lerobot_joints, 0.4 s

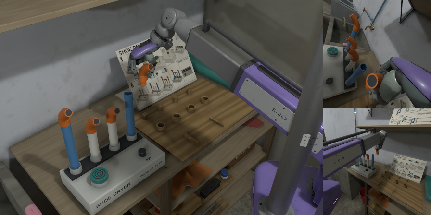R joints -57 105 178 26 -79 -44, 361 638 338, -1 -1 -100, -20 98 -1, 29, tips 15 22 122, 24 66 123, 6 67 123, -8 29 64, -17 31 56. Torso joints 706. Base. Camera -578 339 918, 78 19 -60, 23 -97 0
{"j1.pos": -56.7, "j2.pos": 105.3, "j3.pos": 178.2, "j4.pos": 25.8, "j5.pos": -78.9, "j6.pos": -43.7, "grip.pos": 31, "thumb_x.pos": 14.6, "thumb_y.pos": 22.2, "thumb_z.pos": 121.8, "index_x.pos": 23.9, "index_y.pos": 66.0, "index_z.pos": 122.8, "middle_x.pos": 6.1, "middle_y.pos": 66.8, "middle_z.pos": 123.2, "ring_x.pos": -7.9, "ring_y.pos": 28.6, "ring_z.pos": 64.1, "little_x.pos": -16.8, "little_y.pos": 30.8, "little_z.pos": 56.0, "t1.pos": 705.9, "forward.pos": 0.0, "left.pos": 0.0, "turn_left.pos": 0.0}

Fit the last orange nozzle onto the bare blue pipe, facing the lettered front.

{"j1.pos": -62.6, "j2.pos": 106.1, "j3.pos": 182.4, "j4.pos": 23.3, "j5.pos": -77.1, "j6.pos": -38.1, "grip.pos": 15, "thumb_x.pos": 16.6, "thumb_y.pos": 39.2, "thumb_z.pos": 116.8, "index_x.pos": 22.7, "index_y.pos": 58.2, "index_z.pos": 121.1, "middle_x.pos": 5.8, "middle_y.pos": 57.8, "middle_z.pos": 120.1, "ring_x.pos": -8.2, "ring_y.pos": 29.2, "ring_z.pos": 62.7, "little_x.pos": -16.7, "little_y.pos": 30.9, "little_z.pos": 57.4, "t1.pos": 705.9, "forward.pos": 0.0, "left.pos": 0.0, "turn_left.pos": 0.0}
